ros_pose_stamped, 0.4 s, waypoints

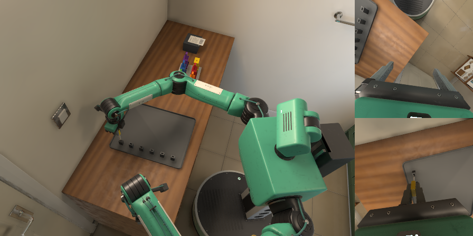R 732 -288 963, 0 0 -100, -43 -90 0, 11. L 618 118 1092, 0 0 -100, 0 100 0, 110. Base. Camera 558 349 2052, -11 -54 -84, -99 11 6
right_pose: {position: {x: 0.7317, y: -0.2885, z: 0.9628}, orientation: {x: 0.975, y: -0.223, z: -0.002, w: 0.000}}
right_gripper: {position: 0.0111}
left_pose: {position: {x: 0.6176, y: 0.1179, z: 1.0921}, orientation: {x: 0.000, y: -1.000, z: -0.001, w: 0.001}}
left_gripper: {position: 0.1100}
base: {forward: 0.0000, left: 0.0000, turn_left: 0.000}

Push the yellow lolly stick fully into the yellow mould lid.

right_pose: {position: {x: 0.7244, y: -0.2957, z: 1.0485}, orientation: {x: 0.978, y: -0.210, z: 0.001, w: 0.005}}
right_gripper: {position: 0.0001}
left_pose: {position: {x: 0.6177, y: 0.1177, z: 1.0920}, orientation: {x: 0.000, y: -1.000, z: 0.000, w: 0.001}}
